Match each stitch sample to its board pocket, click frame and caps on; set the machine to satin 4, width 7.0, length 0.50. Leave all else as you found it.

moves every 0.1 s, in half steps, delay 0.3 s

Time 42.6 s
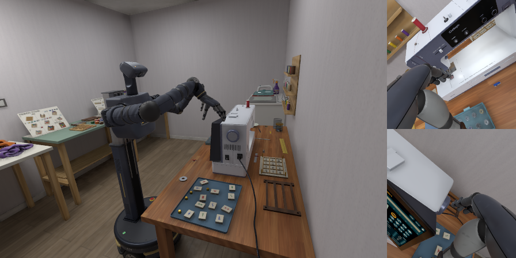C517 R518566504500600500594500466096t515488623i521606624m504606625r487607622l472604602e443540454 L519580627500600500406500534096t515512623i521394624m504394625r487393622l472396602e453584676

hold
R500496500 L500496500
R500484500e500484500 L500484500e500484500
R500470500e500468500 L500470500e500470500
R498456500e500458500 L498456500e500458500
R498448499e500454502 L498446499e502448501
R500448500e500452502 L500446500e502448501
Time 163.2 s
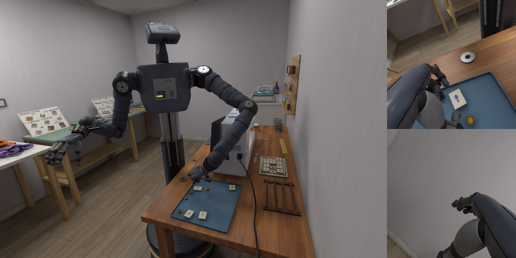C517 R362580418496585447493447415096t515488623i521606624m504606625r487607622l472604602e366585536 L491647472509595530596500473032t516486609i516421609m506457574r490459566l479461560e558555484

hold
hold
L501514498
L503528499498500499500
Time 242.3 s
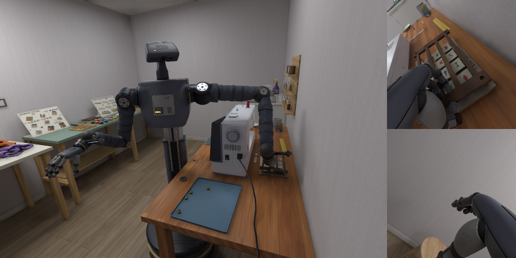C517 R343602434487585449479447418096t515488623i521606624m504606625r487607622l472604602e366608550 L603651498512599504456509411010t518471607i518437609m506455563r490457556l478458551e587539514

hold
L500500500497496497500
L499500502496494494500
L499500502496496494500
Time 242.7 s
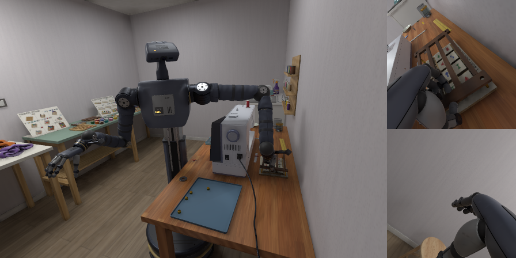C517 R343602434487585449479447418096t515488623i521606624m504606625r487607622l472604602e366608550 L603649498512599504456509411010t518471607i518437609m506455563r490457556l478458551e587538516

L498500499499498497500
hold
hold
L500502500
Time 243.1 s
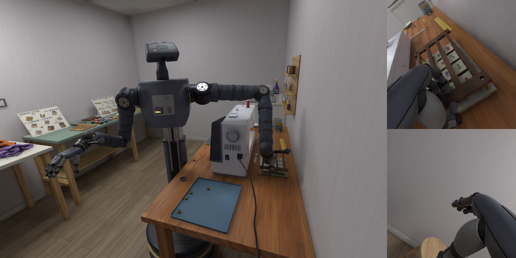C517 R343602434487585449479447418096t515488623i521606624m504606625r487607622l472604602e366608550 L603649498515599502459508409010t518471607i518437609m506455563r490457556l478458551e587538516

L500504500501500503500
L499506502
L500506500
L500508500
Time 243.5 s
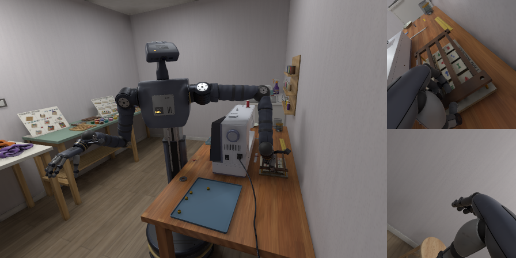C517 R343602434487585449479447418096t515488623i521606624m504606625r487607622l472604602e366608550 L603650498514599502459508409010t518471607i518437609m506455563r490457556l478458551e587538515

L500508500501500498500
hold
hold
hold
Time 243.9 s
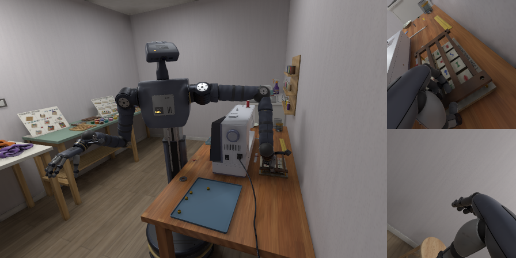C517 R343602434487585449479447418096t515488623i521606624m504606625r487607622l472604602e366608550 L603652498514599502459508409010t518471607i518437609m506455563r490457556l478458551e587539514

L498502499502498501500
L498504499
L498504499499500502500
L499502502497500501500
L499502502
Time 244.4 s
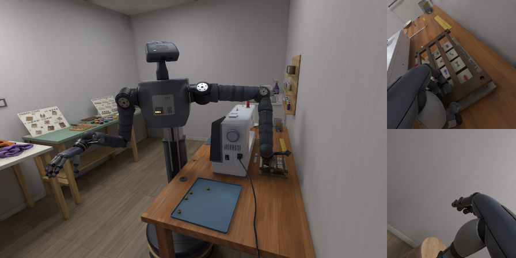C517 R343602434487585449479447418096t515488623i521606624m504606625r487607622l472604602e366608550 L603652498514599503459508409010t518471607i518437609m506455563r490457556l478458551e587540514

hold
hold
L500502500499502502500
L500504500
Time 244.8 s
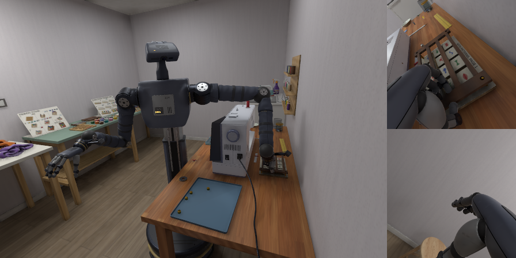C517 R343602434487585449479447418096t515488623i521606624m504606625r487607622l472604602e366608550 L603653498513599502460507409010t518471607i518437609m506455563r490457556l478458551e587540514

L499506502498500499500
L499508502498498499500
L500510500497498501500
hold
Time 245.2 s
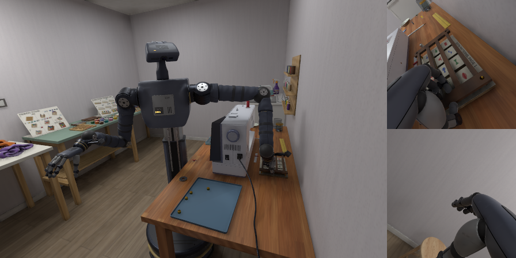C517 R343602434487585449479447418096t515488623i521606624m504606625r487607622l472604602e366608550 L603653498512599501459506409010t518471607i518437609m506455563r490457556l478458551e587540514

Li504519487
Lt499485493
hold
L500500500t499489496i502515491
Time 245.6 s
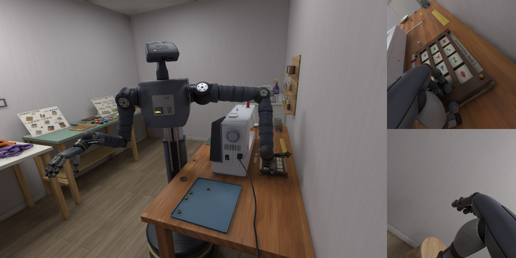C517 R343602434487585449479447418096t515488623i521606624m504606625r487607622l472604602e366608550 L603655498512599499460504409010t517471607i518437609m506455563r490457556l478458551e587540513

Lt499496498i500506497
Lt500501500i500499500
Lt501502500i501498500
Lt500504501i500497500
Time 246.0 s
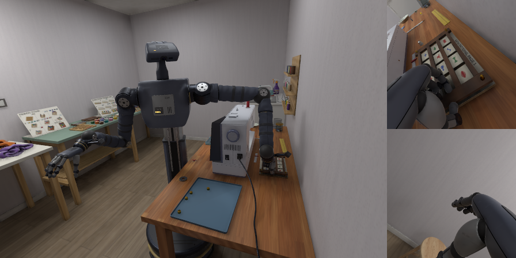C517 R343602434487585449479447418096t515488623i521606624m504606625r487607622l472604602e366608550 L603655498512599499460504408010t517471607i518437609m506455563r490457556l478458551e587540513

Lt500505501i500496500
Lt499506500i499492499m500501505r500502503l500502504
Lt499503499i499494499m500500506r500504505l500501503
Li499497499m500500506r500501505l501502506
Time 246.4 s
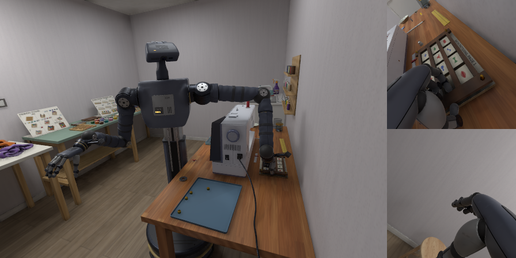C517 R343602434487585449479447418096t515488623i521606624m504606625r487607622l472604602e366608550 L603655498512599499460504409016t517475608i518433609m506455563r490457556l478458551e587540513

Lt500499499m500500506r500500503l501501504
L500496500m500501505r500500502l500500503
L500480500r500500502l500500502
L499466502r500500502
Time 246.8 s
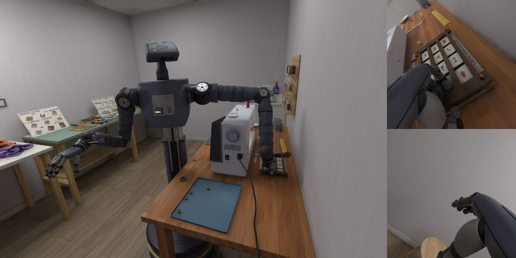C517 R343602434487585449479447418096t515488623i521606624m504606625r487607622l472604602e366608550 L603655498512599499460504409022t517478607i517428608m506456570r490459561l479461557e587540513

L499474502m500500501r500500502
L498490499r500500502l501500501
Lr500500502
L501500498
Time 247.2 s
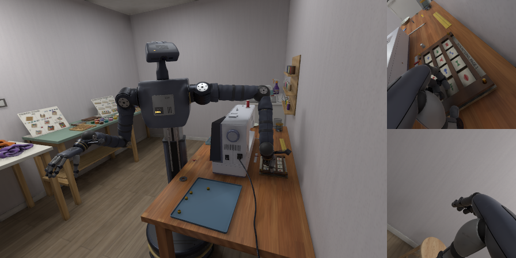C517 R343602434487585449479447418096t515488623i521606624m504606625r487607622l472604602e366608550 L603651498512599499460504409021t517478607i517428608m506456574r490459564l478461558e587538516

hold
hold
R500496500 L500496500
R500482500e500484500 L500482500e500482500
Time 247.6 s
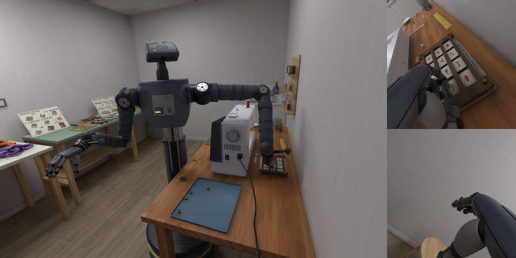C517 R343602434487585449479447418096t515488623i521606624m504606625r487607622l472604602e366608550 L603650498512599499460504409020t517477607i517428608m506456574r490459566l479461559e587537516

R498466499e500466500 L500466500e500464500
R498452499e498456499 L499452502e501454503
R499450502e497456497 L499450502e499452506
R500450500e499458497 L500452500e500454504
R500456500e500458500 L500456500e499456502
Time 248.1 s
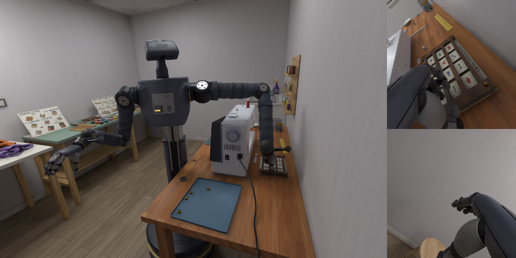C517 R343598434487585449479447418096t515488623i521606624m504606625r487607622l472604602e366604550 L603646498512599499460504409020t517477607i517428608m506456574r490459566l479461559e587533517

R500464500e501458503 L500462500e499460497
R500476500e506462507 L500474500e499468491
R500490500 L500490500
hold
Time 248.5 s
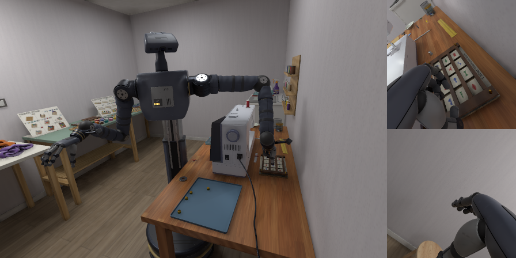C517 R343586434487585449479447418096t515488623i521606624m504606625r487607622l472604602e366593549 L603635498512599499460504409020t517477607i517428608m506456574r490459566l479461559e587521517

hold
hold
hold
L486492472i500501499
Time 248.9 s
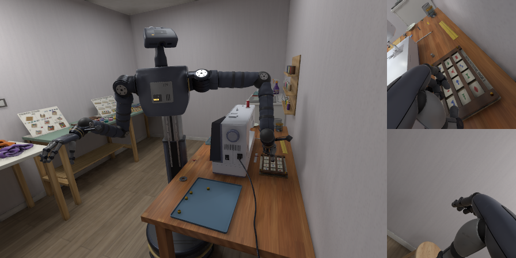C517 R343585434487585449479447418096t515488623i521606624m504606625r487607622l472604602e366590550 L603633498512599499460504409020t517477607i517428608m506456574r490459566l479461559e587520516

L472484442t500495499i500506498m500500499r500500499l500500499
L456478416t500497500i500503500m499500500r500501500l500500501
L446472403500498500500t500494498i501505498m500500499l500500499
L435466398500496500500t500501500i500500501m500500501l500500501
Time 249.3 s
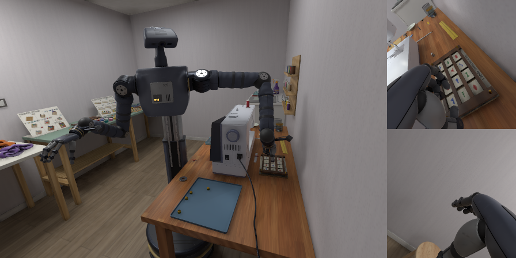C517 R343584434487585449479447418096t515488623i521606624m504606625r487607622l472604602e366590550 L600631492512599499460504409019t517477606i517430607m506456574r490459565l479461559e587521514

L429464402500494500500t500498499i500504499m500500499l500500499
L425462405500494500500t500502501i499498501m500500501l500500501e482516436
L422462408498492499500
L413466415498490499500
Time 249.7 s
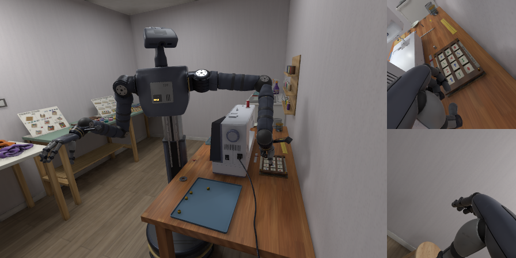C517 R343584434487585449479447418096t515488623i521606624m504606625r487607622l472604602e366590550 L587624471512599500462504408014t517473606i517433607m506456574r490460566l479461559e585525504

L404476424498490499500
L393488441498488499500
L385502459498484499500
L381520484498482499500
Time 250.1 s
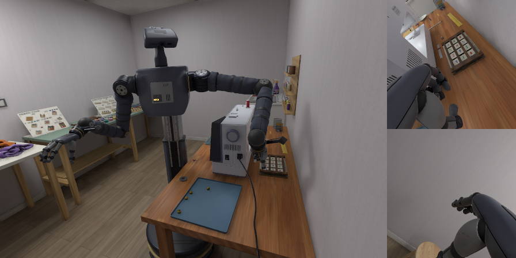C517 R343584434487585449479447418096t515488623i521606624m504606625r487607622l472604602e366590550 L572618455512599499468504405016t517474606i517431607m506456574r490460566l478461560e581528493

L380534505498482499500e458532450
L382542521500484500500
L386546527499482502500
L386548532497482501500
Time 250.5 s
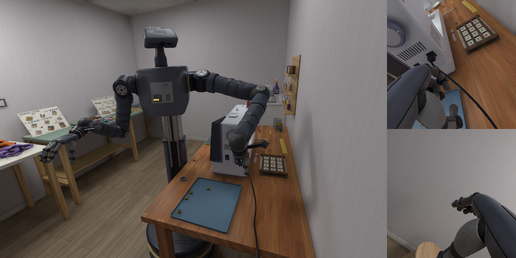C517 R343584434487585449479447418096t515488623i521606624m504606625r487607622l472604602e366590550 L547620448514599500479503402016t517474606i517431607m506456574r490460566l478461560e573534479

L386548532498482499500
L386548532498482499500
L387550530498482499500
L389548531497482501500
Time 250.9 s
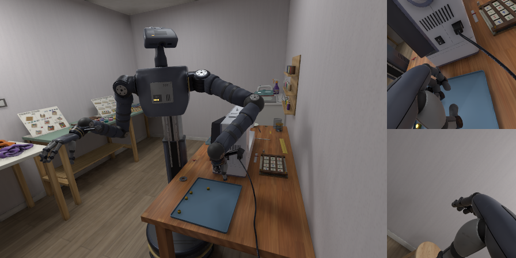C517 R343584434487585449479447418096t515488623i521606624m504606625r487607622l472604602e366590550 L519631454515599501493502400016t517474606i517431607m506456574r490460566l478461560e560546469

L389548531497482501500
L394548529498484499500
L406546527500486500500
L438548519499490502500
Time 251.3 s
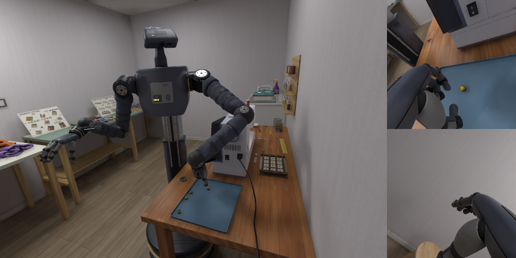C517 R343584434487585449479447418096t515488623i521606624m504606625r487607622l472604602e366590550 L495642461515599501507500400016t517474606i517431607m506456574r490460566l478461560e547557465

L470548509
L492532503
hold
L500500500
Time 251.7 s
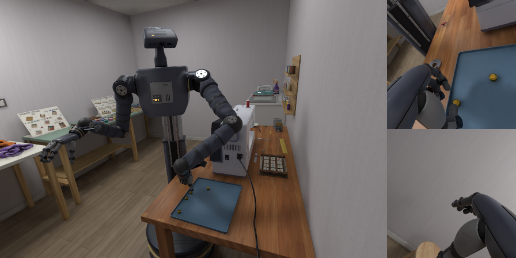C517 R342584434487585449479447418096t515488623i521606624m504606625r487607622l472604602e366590550 L481652465516599502514500401016t517474606i517431607m506456574r490460566l478461560e535566464

hold
hold
hold
L500518500501498498500
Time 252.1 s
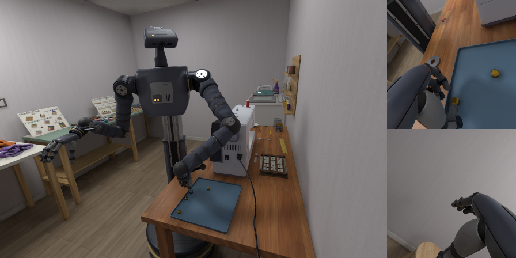C517 R343584434487585449479447418096t515488623i521606624m504606625r487607622l472604602e366590550 L480653465515599502514500401016t517474606i517431607m506456574r490460566l478461560e534566465

L497534501
L497534503
L497522501
hold
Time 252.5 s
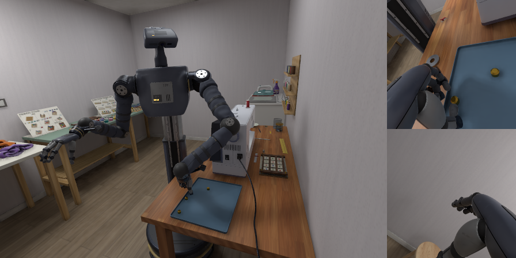C517 R343584434487585449479447418096t515488623i521606624m504606625r487607622l472604602e366590550 L480657465516599503515500401016t517474606i517431607m506456574r490460566l478461560e532568465

L500504500i500500501
L501504498498498499500
hold
hold
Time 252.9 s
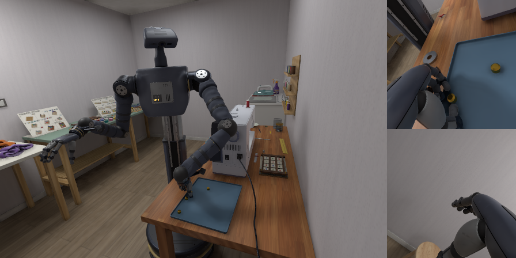C517 R343584434487585449479447418096t515488623i521606624m504606625r487607622l472604602e366590550 L480659465516599503515501401015t517474606i517432607m506456574r490460566l478461560e531569465

Lt501496500i500503501
Lt501489500i501511501
Lt501494498i501505498m500500499l500500499
Lt501487494i502513493m500500497r500499498l501500497
Lt502481489i504519488r500500497
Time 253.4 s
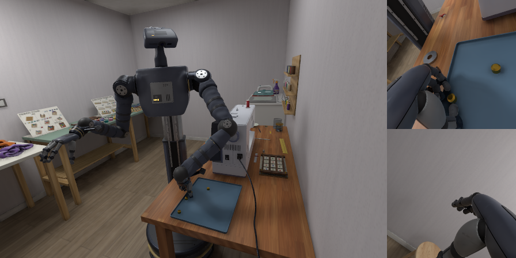C517 R343584434487585449479447418096t515488623i521606624m504606625r487607622l472604602e366590550 L480659465516599503515501401015t517474606i517432607m506456574r490460566l478461560e531569466

L501504498t503480489i504519489m500500497r500500497
L501500498t502480488i504520489m500500497r500500497l501500497
L501482498t502479487i505522487m500500497r500500497
L505458498497502501500t500479486i505523486m500500497r500500497
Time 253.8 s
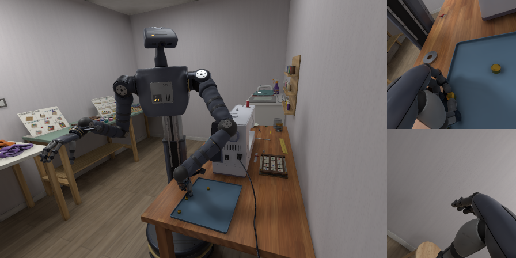C517 R343584434487585449479447418096t515488623i521606624m504606625r487607622l472604602e366590550 L480659465516599503515501401003t519465605i518438606m506456572r490460563l479461557e531569466

L528434495497508501500t499483489i504520488m500500497r500500497l500500498
L558426492500514500500t499487491i504516490m500500497l500500498
L586428487501522498500t498491494i502512493m500500497r500499497l500500498
L605436484501528498500t499489493i503514492m500500497l500499498
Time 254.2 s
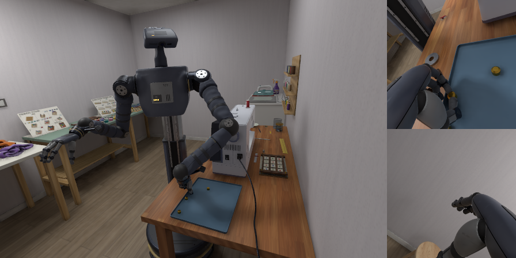C517 R342585434487585449479447418096t515488623i521606624m504606625r487607622l472604602e366590550 L481653465515599502514500401001t520463606i518438608m506456568r490460560l479461555e536565464

L612438483500530500500t499487492i503515491e572436509
L612438483502530501500t501485491i504517490m500499498r499499499
L612438483503530499500t501483489i504518488l500499499
L614440483501530498500t501481488i504520487m500499499r499498499
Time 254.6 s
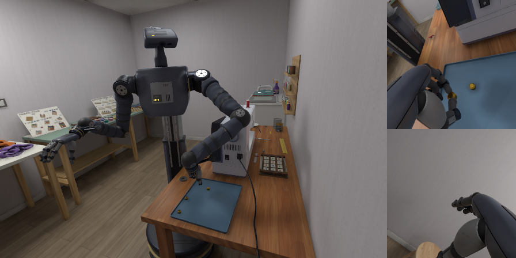C517 R343584434487585449479447418096t515488623i521606624m504606625r487607622l472604602e366590550 L497640462516599499500499400002t519464606i518438608m506456564r491460557l479460552e548556465

L614440482501532498500t501482488
L613440481501532498500l500499500
L612440483501530498500
L612440483501530498500
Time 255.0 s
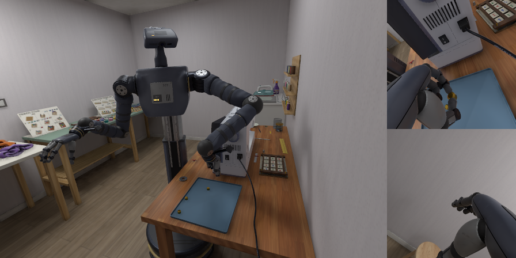C517 R343584434487585449479447418096t515488623i521606624m504606625r487607622l472604602e366590550 L521627459515599496478499403002t519464606i518438608m506455563r490458556l478459551e563543471

L615442486501530498500
L616448493499530497500
L618464509498530499500
L618482529500530500500
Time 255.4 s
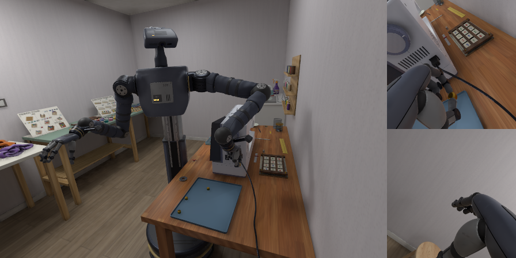C517 R343584434487585449479447418096t515488623i521606624m504606625r487607622l472604602e366590550 L545614455513599493456500410003t519464606i519438608m506455562r490457556l478458551e576531482

L613506551501528498500
L603526568499524497500t501483489i503519487
L592540579498520499500
L587550581500518500500
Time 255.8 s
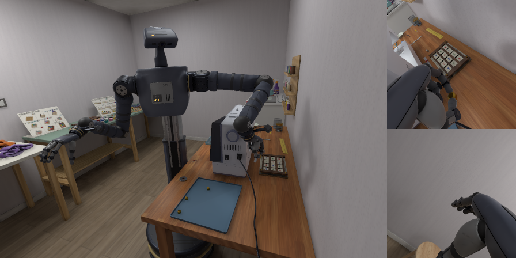C517 R343584434487585449479447418096t515488623i521606624m504606625r487607622l472604602e366590550 L573606458511599490435499424003t519464606i519438608m506455562r490457556l478458551e586521506

L584558577501514498500
L583566570501510498500
L584572564500506500500
L584578558
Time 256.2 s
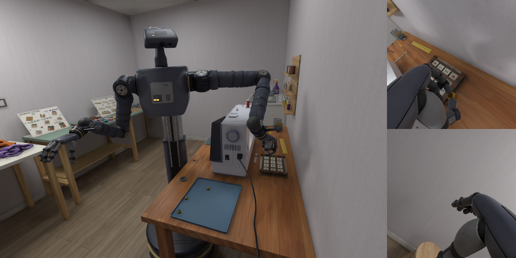C517 R343584434487585449479447418096t515488623i521606624m504606625r487607622l472604602e366590550 L593615474510599488425500434003t519464606i518439608m506455562r490457556l478458551e588516521

L576580550
L565578541
L541568526
L517556512
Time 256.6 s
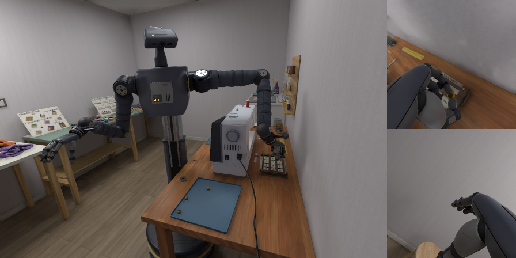C517 R343584434487585449479447418096t515488623i521606624m504606625r487607622l472604602e366590550 L611632488509599488422500437003t519464606i518439608m506455562r490457556l478458551e588518519

L501534503
hold
Lt500485491i504517489
L500498500t499489494i503514492r500499499l500500499
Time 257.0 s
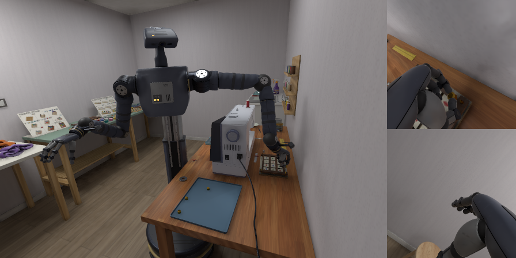C517 R343584434487585449479447418096t515488623i521606624m504606625r487607622l472604602e366590550 L618645493509599488422500437003t519464606i518439608m506455562r490457556l478458551e586525512

Lt499494496i502510494m500499499
L502502496i502509495
L501506492
L501510494m500501501
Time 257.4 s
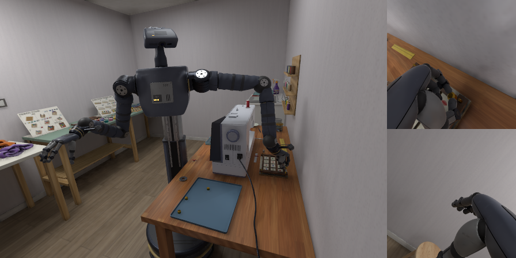C517 R343584434487585449479447418096t515488623i521606624m504606625r487607622l472604602e366590550 L618646493510599488422500437003t518465606i519439608m506455562r490457555l478458550e586525512

L501512498t500491497i501510495l501500501
L500516500
L500516500
L500514500
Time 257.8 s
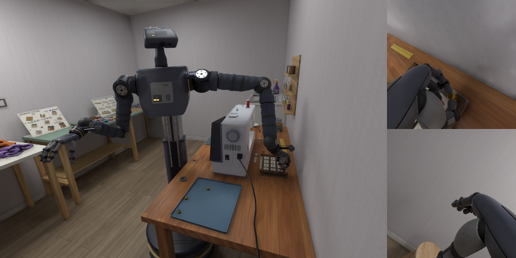C517 R343584434487585449479447418096t515488623i521606624m504606625r487607622l472604602e366590550 L619647492510599488422500437004t517465605i519439607m506455562r490457555l478458550e586527510

L500514500
hold
hold
hold
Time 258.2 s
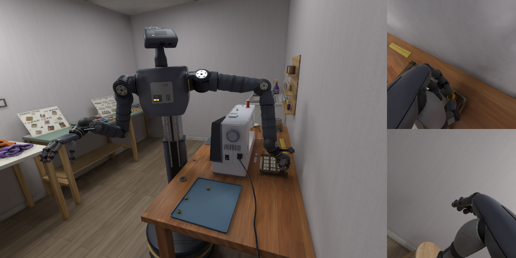C517 R343584434487585449479447418096t515488623i521606624m504606625r487607622l472604602e366590550 L619651492510599488422500437003t517465606i518439608m506455563r490457555l478458551e585530508

hold
Lt501492496
L498500499
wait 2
L498504499
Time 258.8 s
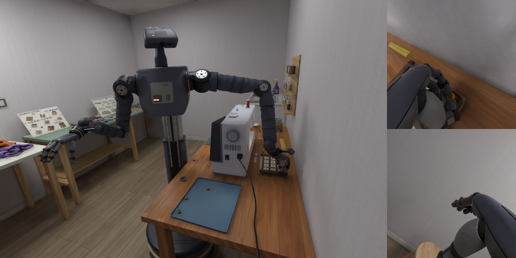C517 R343584434487585449479447418096t515488623i521606624m504606625r487607622l472604602e366590550 L619651492510599488422500437003t517465606i518439608m506455563r490457555l478458551e585530507

L498510499
L498512499t502489495i503511493
L498512499t502487493i503513492e494508482
L498514499t502484492i503516491e495508487
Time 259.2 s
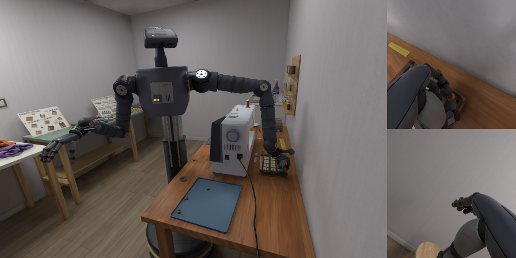C517 R343584434487585449479447418096t515488623i521606624m504606625r487607622l472604602e366590550 L619652492510599488422500437003t517465606i518439608m506455563r490457555l478458551e585531507

L499514497t502481490i502518489e496510489
Lt502478487i503521487
Lt503477486i504522486
L498506499
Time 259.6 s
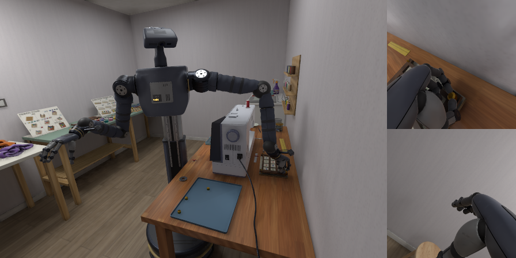C517 R342584434487585449479447418096t515488623i521606624m504606625r487607622l472604602e366590550 L619653492510599488422500437003t518465606i520439607m506455563r490457555l478458551e584531505

L496502498
L496500498
hold
L498502499498500499500
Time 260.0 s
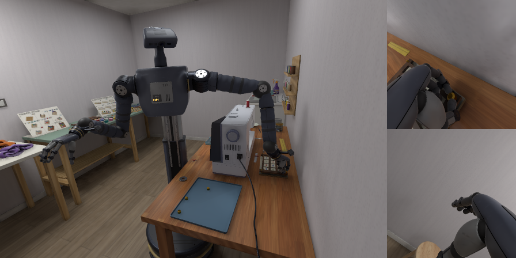C517 R342585434487585449479447418096t515488623i521606624m504606625r487607622l472604602e366590550 L619653492510599488422500437003t517465606i518439607m506455563r490457555l478458551e584531506

L498502499t503479486i505521486
hold
Lt502484491i503516491
Lt501494497i501506497
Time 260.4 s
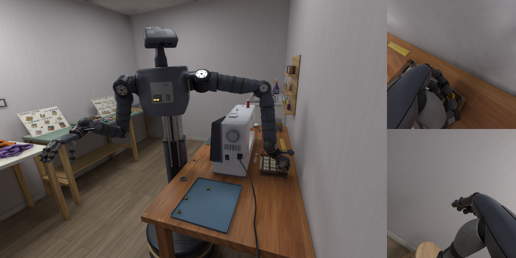C517 R343584434487585449479447418096t515488623i521606624m504606625r487607622l472604602e366590550 L619653492510599488422500437003t517465606i518439607m506455563r490457555l478458551e584531506

Lt500501500i499500500
Lt499503500i498498500
Lt499504501i499497500
Lt499505500i499496500
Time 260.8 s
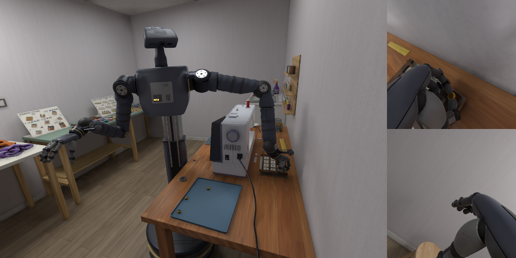C517 R343584434487585449479447418096t515488623i521606624m504606625r487607622l472604602e366590550 L618653492510599487422500437003t518465606i519439607m506455563r490457555l478458551e584531506

Lt499507500i499494500m500501505r500502504l500502504
Lm500501506r500504505l500501503
Li500498500m500500506r500501505l501502506
Lt500501500m500500506r500500503l500500503
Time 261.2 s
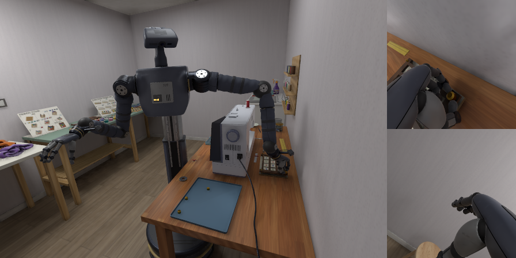C517 R343584434487585449479447418096t515488623i521606624m504606625r487607622l472604602e366590550 L618653491510599487422500437010t517470606i517435607m506455563r490457555l478458551e584531505

L500496500m500500505r500500502l500500503
L500476500m500500504r500500502l500500502
L496454498m500500502r500500502
L477434488r500500502
